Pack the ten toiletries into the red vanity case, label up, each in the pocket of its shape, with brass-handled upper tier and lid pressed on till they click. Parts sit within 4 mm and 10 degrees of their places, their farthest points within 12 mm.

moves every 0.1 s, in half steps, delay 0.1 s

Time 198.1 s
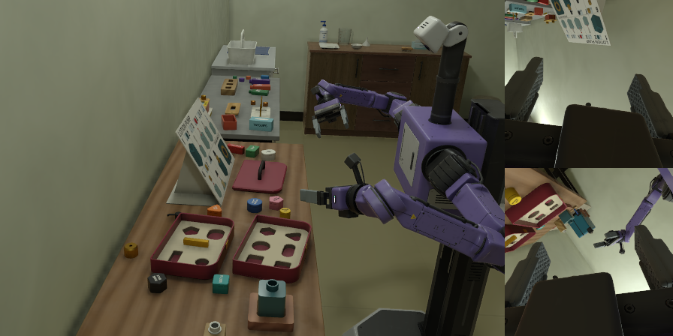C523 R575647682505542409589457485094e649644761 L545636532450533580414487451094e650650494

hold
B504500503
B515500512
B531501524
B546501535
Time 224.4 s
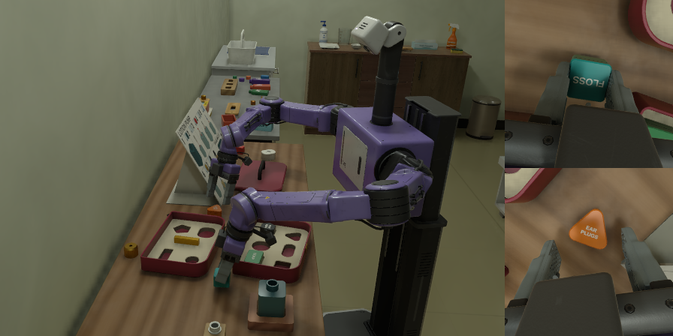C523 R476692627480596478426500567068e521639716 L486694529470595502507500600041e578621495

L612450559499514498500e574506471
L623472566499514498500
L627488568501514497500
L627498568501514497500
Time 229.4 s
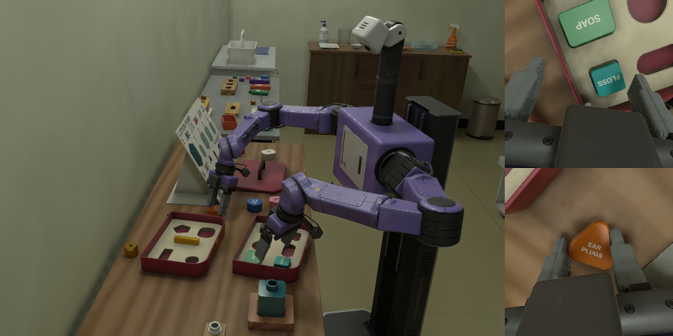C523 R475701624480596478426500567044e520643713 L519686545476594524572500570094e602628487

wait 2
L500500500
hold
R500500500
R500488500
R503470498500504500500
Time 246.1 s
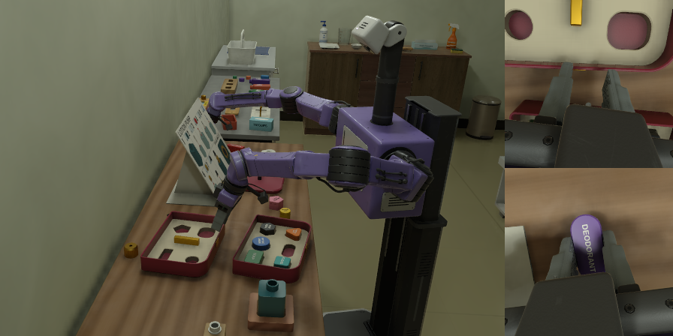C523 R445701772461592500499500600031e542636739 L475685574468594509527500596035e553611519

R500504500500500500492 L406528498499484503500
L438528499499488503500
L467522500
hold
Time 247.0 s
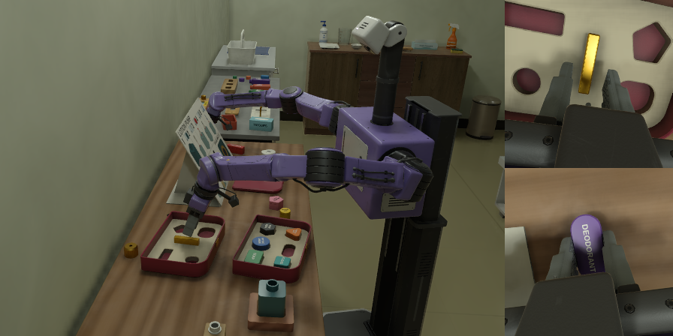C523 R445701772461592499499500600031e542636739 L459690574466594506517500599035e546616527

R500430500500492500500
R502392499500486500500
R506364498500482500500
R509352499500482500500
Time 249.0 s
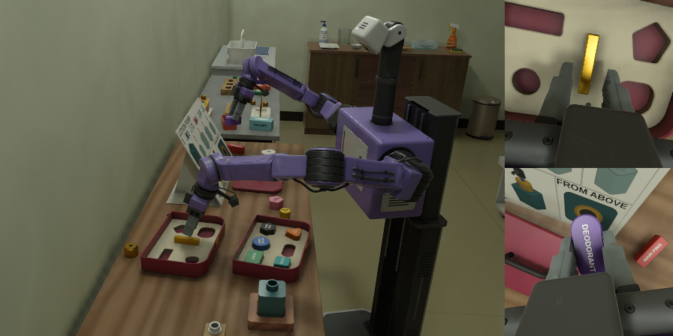C523 R485656733465592483455499589031e577645752 L459690574466594506517500599035e546616527

R547502344497480499500
R548502345497480499500
R547500344499480498500
R547500344499478498500
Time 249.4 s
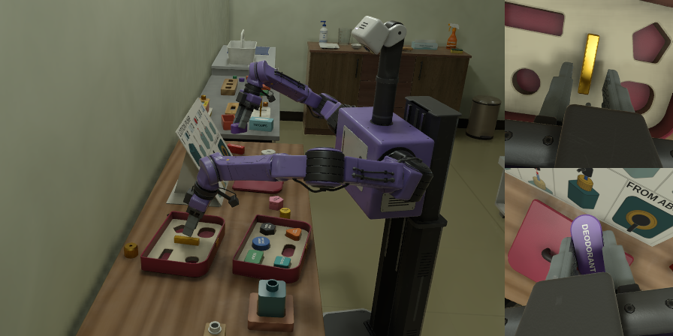C523 R491656710466592479446499584031e577645752 L459690574466594506517500599035e546616527

R545502345499478498500
R546502347499478498500
R546502347499478498500
R548502345499480498500
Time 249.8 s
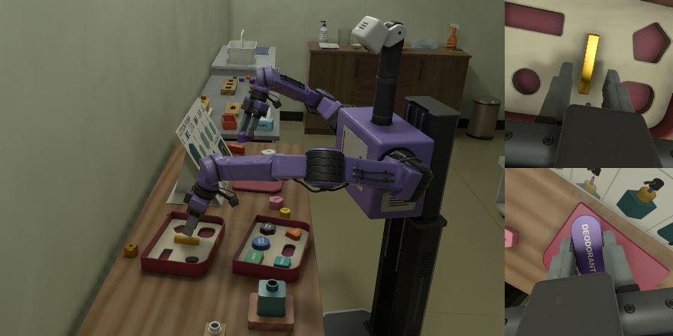C523 R498656686469592476437499578031e571640751 L459690574466594506517500599035e546616527

R548502345499480498500
R548502345497480499500
R548500345497478499500e407426451
R548500345497478499500
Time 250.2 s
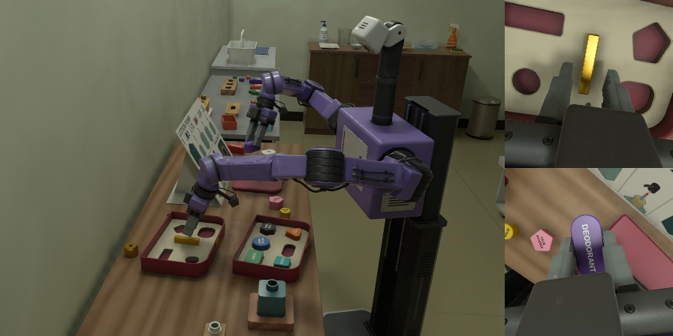C523 R505656663472592473429499570031e560630747 L459690574466594506517500599035e546616527

R548500345497478499500
R548502345499480498500
R548502345499480498500
R548502345499480498500e410428382
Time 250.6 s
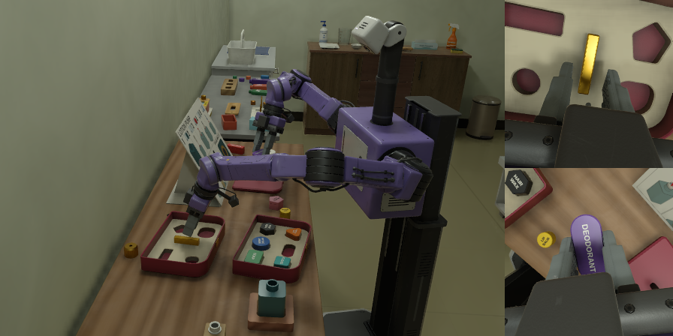C523 R511656640475592470422499562031e544617737 L459690574466594506517500599035e546616527

R548500345497480499500e419438374
R548500345497478499500e428448366
R548502345497478499500e438454359
R549504347497478499500e448464353
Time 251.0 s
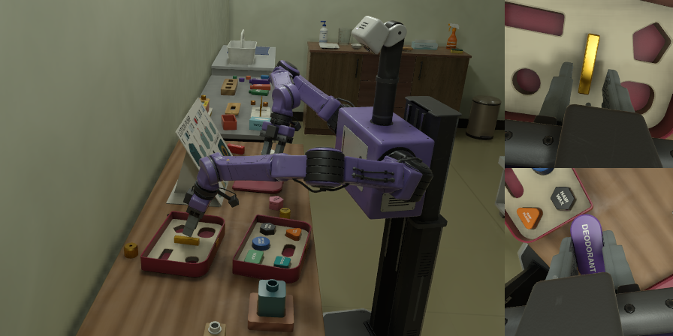C523 R518656616479592468416499554031e531606718 L459690574466594506517500599035e546616527

R549512347497480499500e456476350
R549524350497480499500e463490350
R546546357497480499500e469506356
R542570369499480498500e472524364
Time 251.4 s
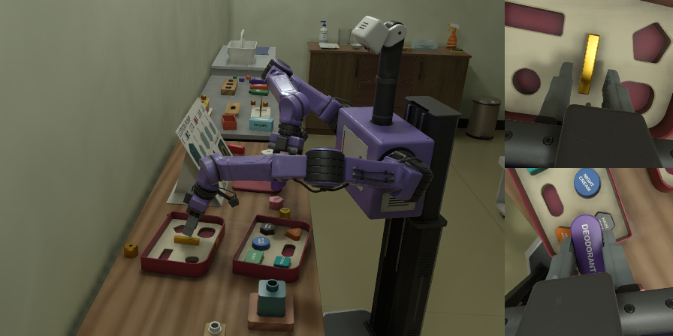C523 R526658590483592466410499543031e522601689 L459690574466594506517500599035e546616527

R536598389499480498500e474544381
R531618411499480498500e475558402
R522624438497480499500e476568430
R516620461497482499500e479568452
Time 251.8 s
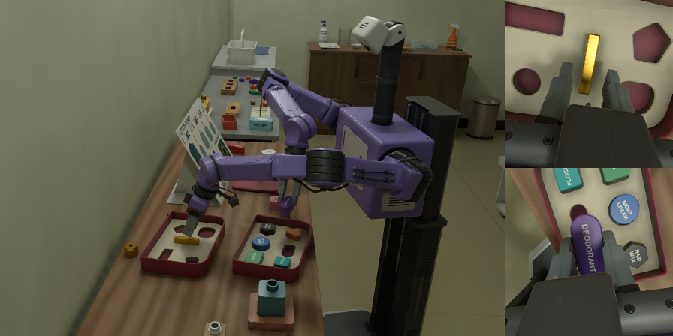C523 R531672573487593464406499533031e518608672 L459690574466594506517500599035e546616527

R511596481497486499500
R508570490499490498500
R505542497
hold
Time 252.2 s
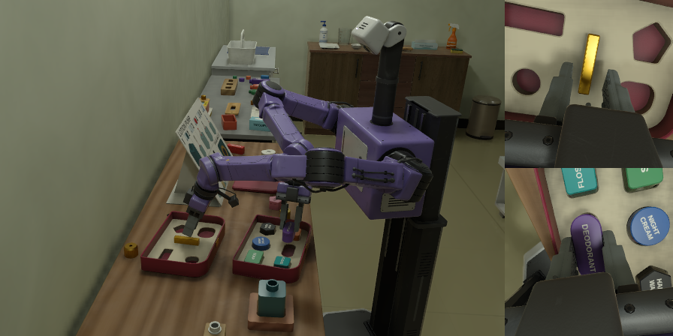C523 R532687569490592463403500526031e516615668 L459690574466594506517500599035e546617527

hold
hold
hold
R502512499
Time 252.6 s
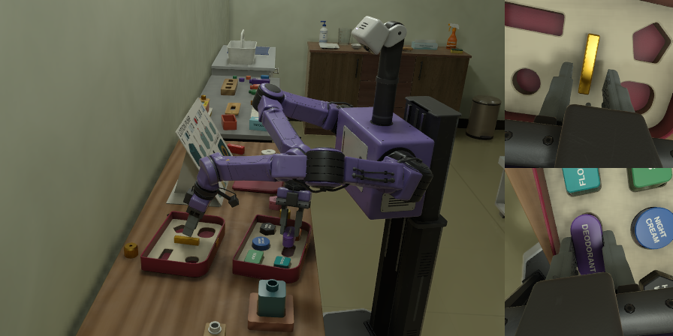C523 R532689569490592463403500525031e516616668 L459690574466594506517500599035e546617527

R502524499
R502536499498500501500
R500540500e495524492
R500538500
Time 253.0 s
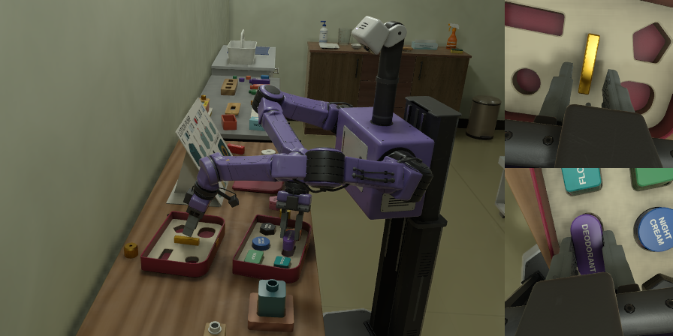C523 R532692569490592462403500525031e516617667 L459690574466594506517500599035e546617527

R500534500
R500528500
R500524500
R500518500
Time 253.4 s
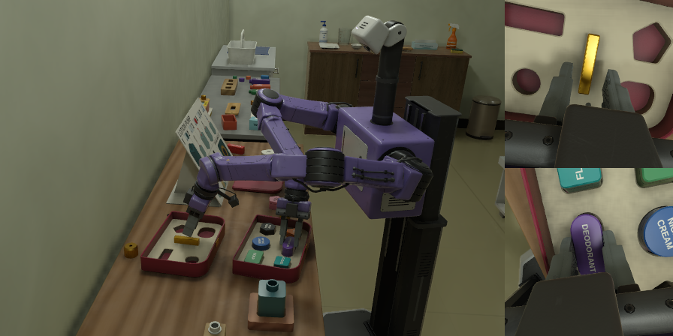C523 R532698569490592462403500525031e515620666 L459690574466594506517500599035e546616527

R502514499500500500510
R500508500500500500508
hold
R501502502
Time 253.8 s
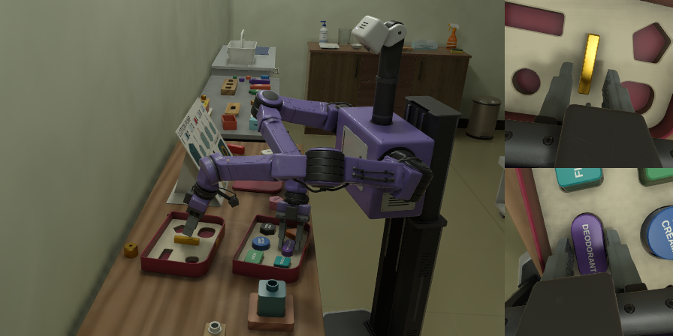C523 R532700569490592462403500525039e515621666 L459690574466594506517500599035e546616527

hold
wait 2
R500484500 L496514500
R498466504e502486511 L491528501
R491440523500508500500e503466531 L488542503
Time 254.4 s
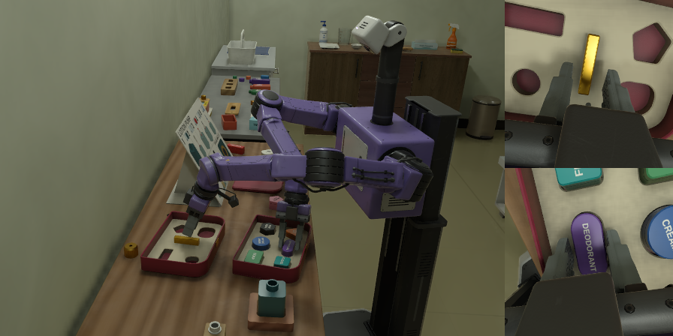C523 R533699569490592462403500525039e515621666 L459691574466594506517500599035e546616527

R481426548500518500509e505452556 L485544503
R466430584500528500500e507446588 L488540503
R456450614500532500500e509456611 L489530502
R449472632500536500500e512470630 L495520503
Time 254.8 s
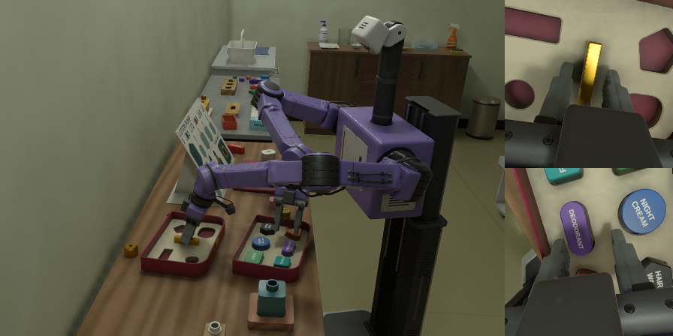C523 R529689577486592463406500534048e516615673 L457697574466594506517500599035e544620529

R447488639502536499500e518482636 L496512500500500500465
R451496634502534499500e524492630
R456500621502530499500e529496615 L498504501
R465502594502524499500e525500591
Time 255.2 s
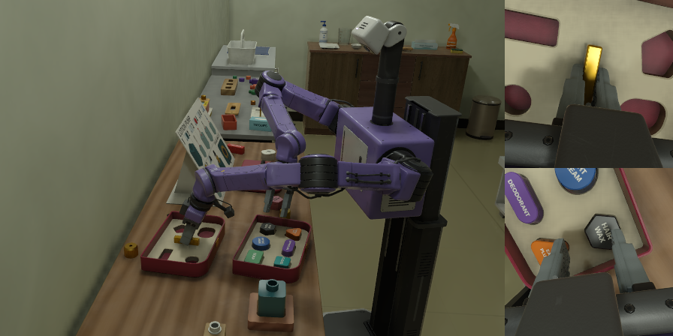C523 R522686598480592466414500551048e518611693 L456699574466594506517500598014e543622530

R474502567502518499500e519502564
R483502537
hold
R497502507
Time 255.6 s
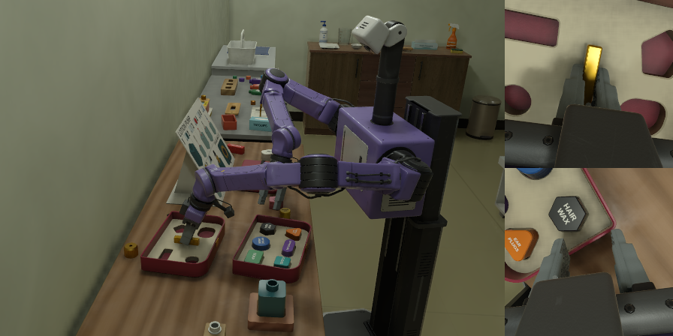C523 R518686608477592468419500558048e521611705 L456699574466594506517500598014e543622530

hold
hold
hold
R493500514500504500500 L500490500
R484500534501508502500 L502472499
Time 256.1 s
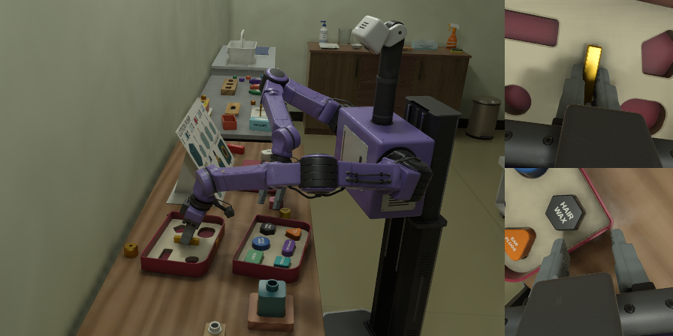C523 R518686609477592469419500559048e522611706 L456699574466594506517500598015e543622530

R472500571501518502500 L516440499500502500500e515470483
R462498603500524500500 L533410500e530452469
R455498629500532500500 L567398500501504502500
R450498641500536500500 L593406500
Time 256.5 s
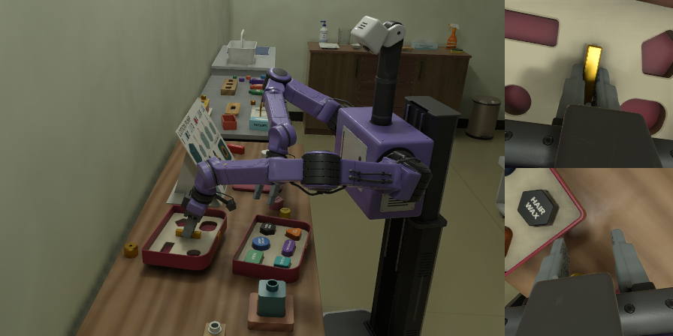C523 R513686619474592471425500566048e525612714 L459691574466594506518500598014e545619528

R449500647500538500500e592554624 L616428499500504500500e569436434
R449500649500538500500e602566618 L628450496500504500500
R451500653500538500500e612576608 L637470495
R456502657503538501500e617580594 L641482497500504500500
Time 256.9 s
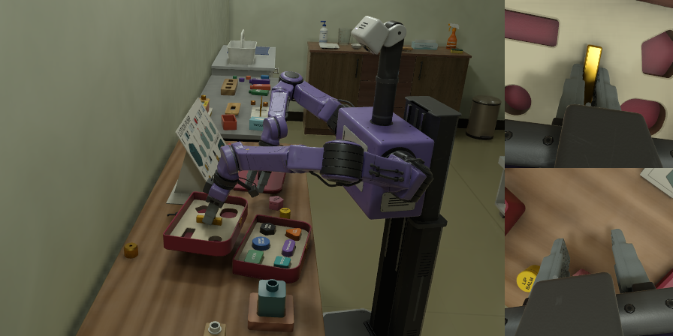C523 R505686642469592476439501579048e539620733 L476681574466594507520500598014e555609519

R460502656503538501500 L644490498499504498500
R464500659503538501500 L644494498499504498500
R467500659502538499500 L643498496499504498500e579486449
R472500660502538499500 L641500497500504500500e577496450
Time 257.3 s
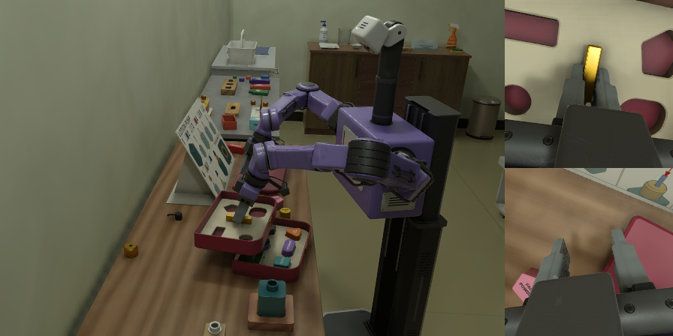C523 R498686666465592482456500590048e558632747 L497679573466594507522500598014e567603509

R478502662502538499500 L630508499500504500500
R481502659503538501500 L613516499500504500500
R486502652502536499500 L583524499
R489502635502534499500 L552526500
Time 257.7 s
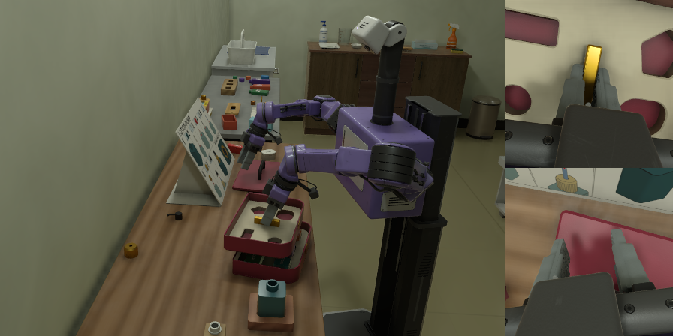C523 R495686690462592490474500597048e576646751 L517681573466594508524500597014e578603502

R493502607500526500500 L526520500
R496500576501518502500
R498500544501510502500
hold
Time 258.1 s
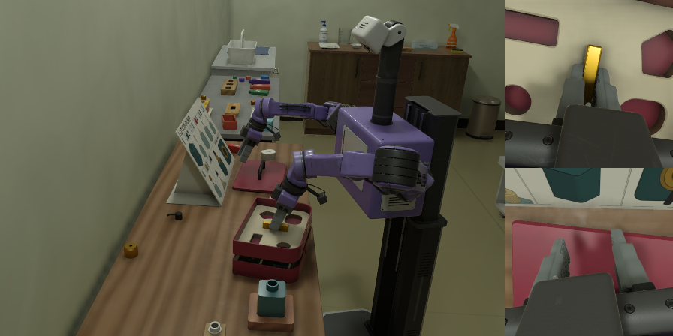C523 R494686707461592495488501599048e587653751 L521684573467594508524500597014e580604500

hold
R501500502502502499500
hold
hold
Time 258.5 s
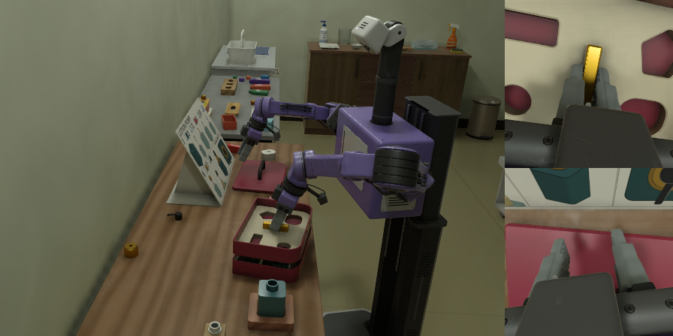C523 R494686708461592496489500599048e587653750 L521684573467594508524500597014e580604500

hold
L502506499500502500500
L502514499
L502518499
L502518499
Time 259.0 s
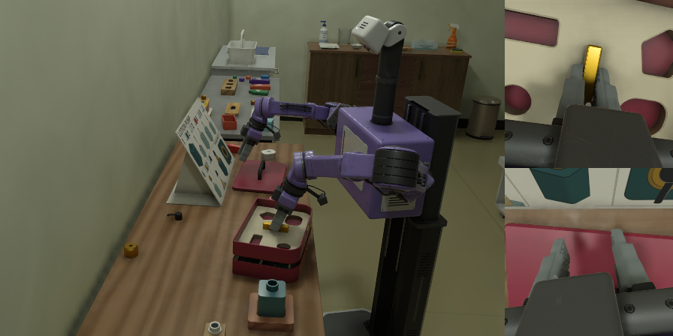C523 R494686708461592496490500599048e587653751 L521686572467594508525500597014e580605500

L500514500
L500514500
L500516500e492512498
L500520500
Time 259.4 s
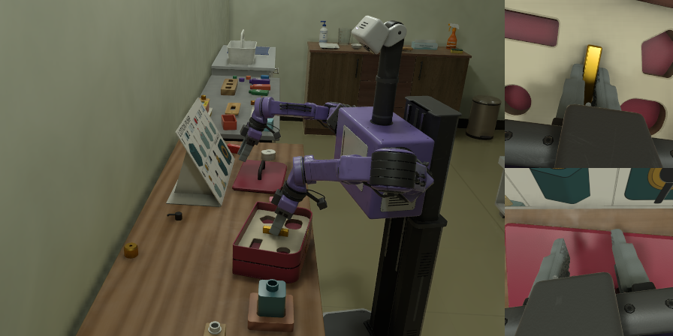C523 R494686708461592496490500599048e587653751 L521689572467594508525500597014e578606500

L500524500
L500530500
L500530500
hold
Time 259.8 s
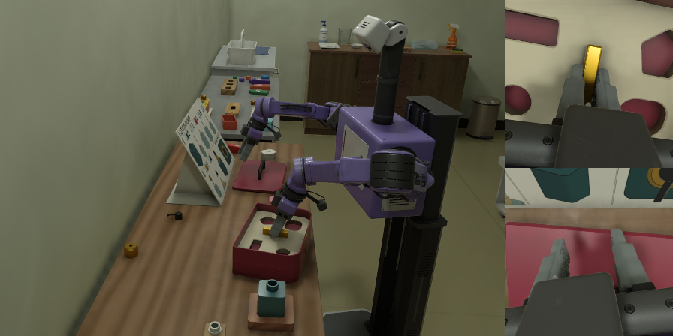C523 R494686708461592496490500599048e587652751 L521689572466594508525501597015e578606500

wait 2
L497536499
L497540499
L497542499
hold
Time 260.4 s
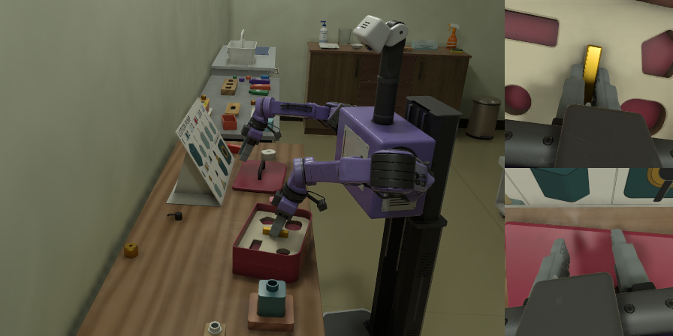C523 R494686708461592496490500599048e587653751 L521689572466594508525501597014e578606500

L494500499
hold
R494502499
hold
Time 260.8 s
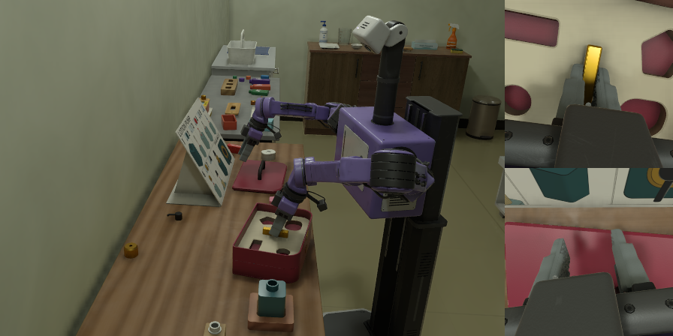C523 R494687708461592496490500599048e587653751 L521689572466594508525501597014e578606500

hold
hold
L497498499
L497496499
hold
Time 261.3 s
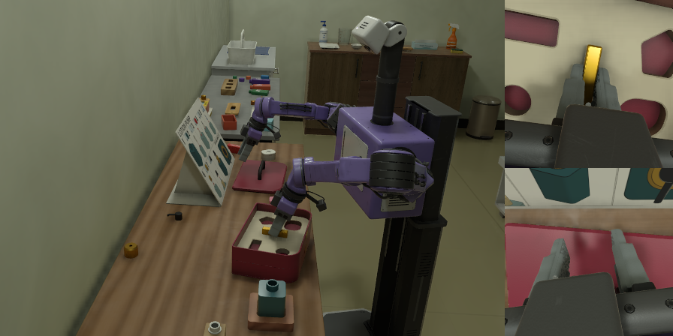C523 R494686708461592496490500599048e587653751 L521689572466594509525500597014e578606500

hold
hold
L499500498499500498516
L499504498
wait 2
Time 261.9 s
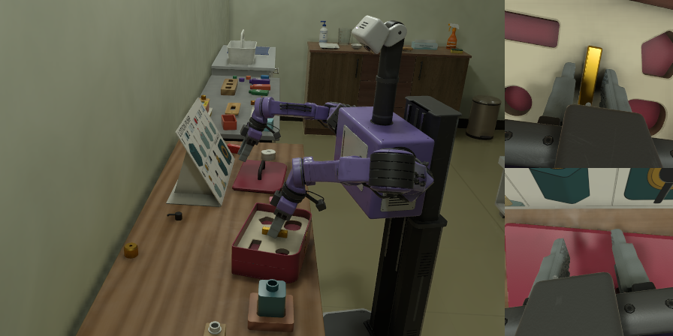C523 R494687708461592496490500599048e587653751 L521689572466594508525501597030e578606500

hold
hold
L500500500
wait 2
R500500514500504500500 L500486500
R499500536500508500500 L500468500
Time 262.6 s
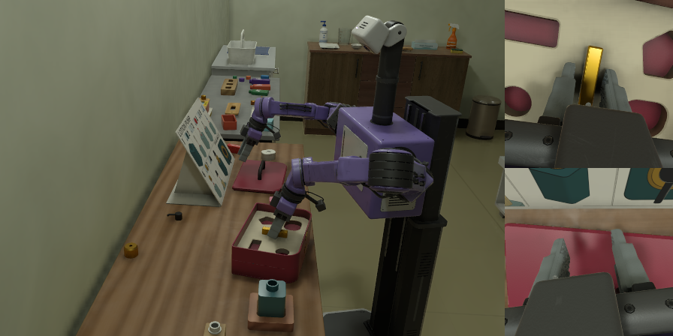C523 R494687708461592496490500599048e587653751 L521689572467594508525501597030e578606501

R497500573500518500500 L501436494500506500500e535492487
R495500608500524500500 L505408485500512500540e552496481
R494500635500532500500 L511394462499520498540e578514462
R492498647500534500500 L520398435500524496540
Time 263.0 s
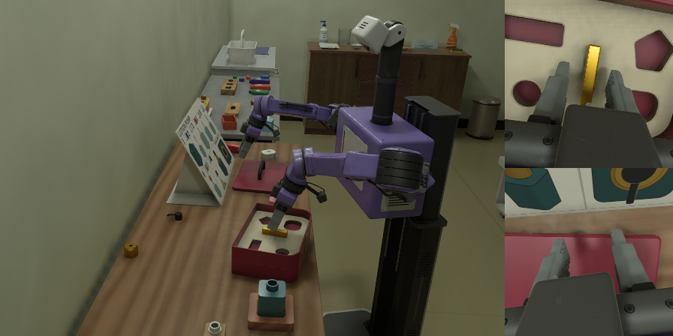C523 R493687719461592499499500600048e590654750 L521680571467594509528501596057e582604499

R492498655500536500500 L527416409500526496524
R493498656500538500500 L533436388500528496500
R492500657503538501500e503508498 L537458376500528496500
R492504655503538501500e493504500 L537476369500528496500
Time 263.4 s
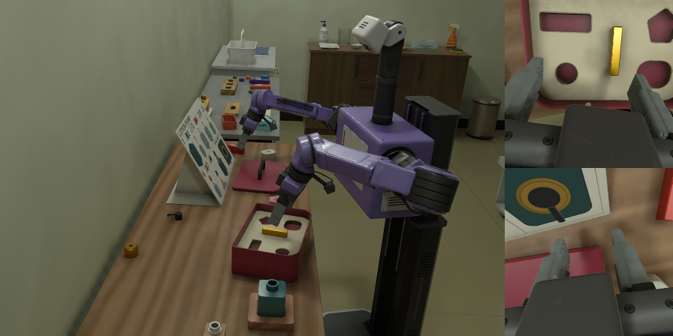C523 R492686743462592506518501598048e594656749 L525666557470594513541500591094e598612491

R489510645503534501500e487502501 L538490366497528495500
R487520627500530500500e481496503 L538498366497528495500
R486526592500524500500 L536502375497526495500
R487528558503518501500 L535502387497524495500
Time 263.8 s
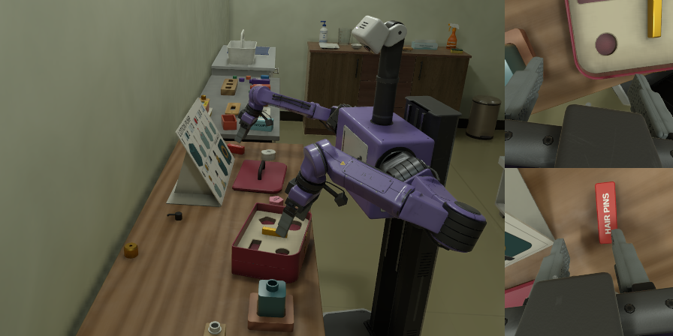C523 R490688765464592513535501594048e592657749 L530664537474595517555500584094e613630486

R491520530 L526504412498518497500
L518504436498512497500
R498504504 L510502463
hold
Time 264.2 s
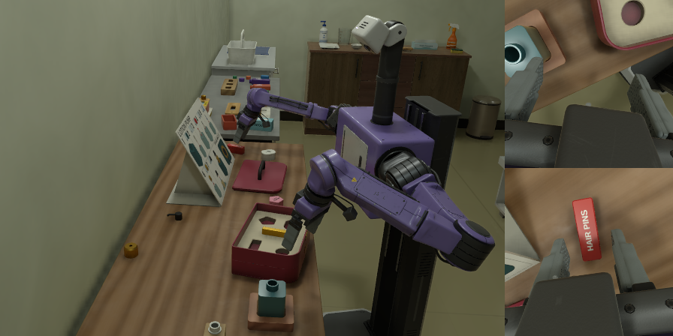C523 R489691770464592516541500591048e590656749 L534664523477596519563499578094e621643487

L503500493
hold
hold
hold
R494512502
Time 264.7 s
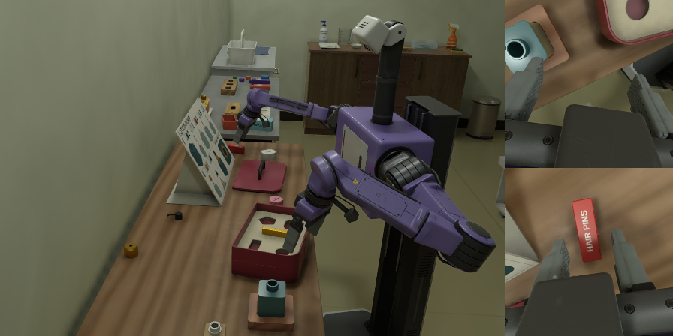C523 R489691770464592516541499591048e591656749 L535664522478596519563499578094e621643487

R489526502497500499500
R483540504
R482544505 L498500501500502500500
R483540504
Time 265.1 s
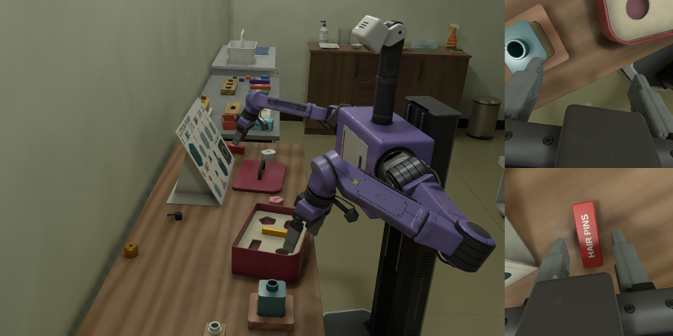C523 R487696771465592515541500591048e589655750 L535664522478596519563499578094e621643487

R488530503 L500500500
R492518503
R496510500500500500471
R498506501
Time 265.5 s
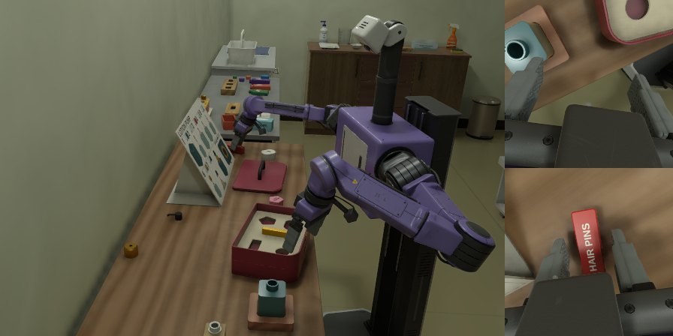C523 R485700771465592515541500591036e588655750 L535664522478596519564499577094e621643487

R498506501
hold
hold
R498506501500500500492
hold
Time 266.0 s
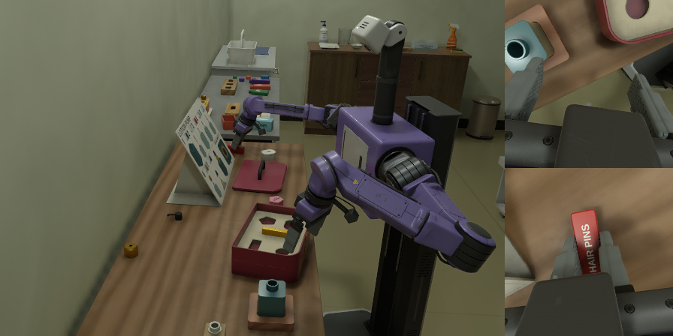C523 R485700771465592516541500591024e587655750 L535664522478596519564499577094e621643487

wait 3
R500490500
R502470499498496501500
R501432490498488501500e500500500
R503398475500480500500e496498500
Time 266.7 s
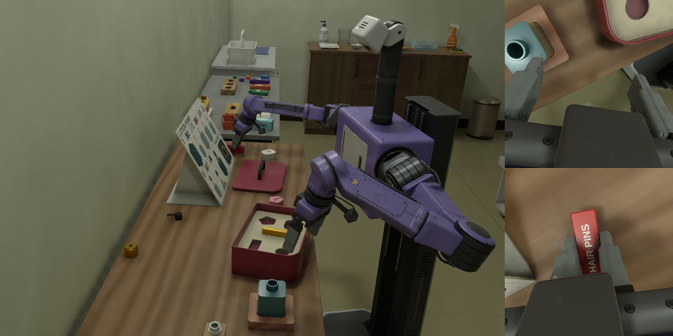C523 R485698771464592515540500592024e587655750 L535664522478596519564499577094e621643487

R504380447500472500500
R507382422502468499500
R508400395500466500500
R511424372500466500500
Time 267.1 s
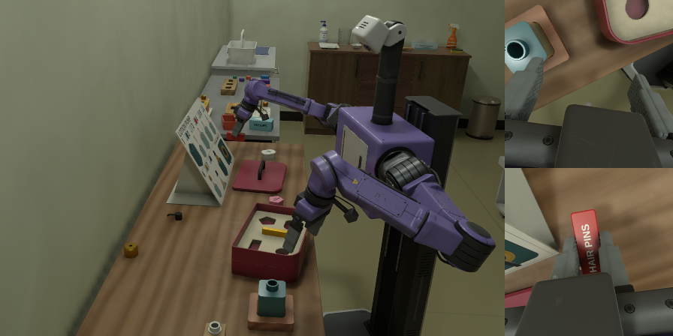C523 R486681763462592510527500596024e587654750 L535664522478596519564499577094e621643487

R514450355500466500500
R515470345499466498500
R515484343499466498500
R516494340499466498500
